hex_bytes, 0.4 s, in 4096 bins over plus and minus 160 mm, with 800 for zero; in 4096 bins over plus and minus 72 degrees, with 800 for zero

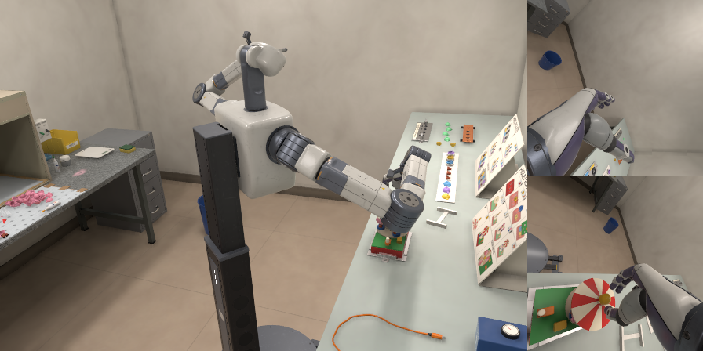R 422 804 1472, 10 99 6, -48 0 88, 32, tips 15 23 124, 23 70 125, 6 71 125, -10 40 66, -21 40 60. L 35 329 1970, 85 -3 53, 48 -36 -80, 96, tips 15 12 123, 21 -106 124, 4 -106 125, -13 -107 122, -28 -104 102. Base. Camera 990, -3 42 91, 100 8 0

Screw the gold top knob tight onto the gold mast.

7FF8067DC8018627E9AA2800800800800800800800800800800800800800800800800800800800800800000800800800800800800800800800800800800800800800800800800
